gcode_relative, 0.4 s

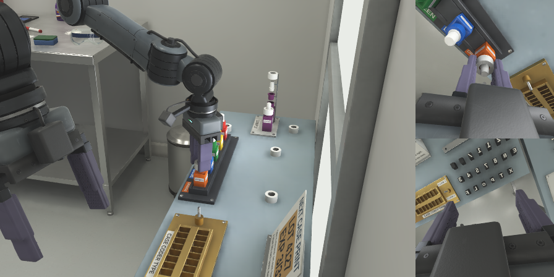R 380 -274 271, 34 0 -94, 0 -100 0, 94. L 283 199 81, -2 -1 -100, 83 -56 -1, 27. Base. Camera 713 -544 586, -43 78 -46, 87 49 1

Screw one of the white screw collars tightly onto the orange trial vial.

T2 G91 G1 X0.1 Y-0.3 Z-1.7 A-0.1 B-0.9 C-30.4 S14.7
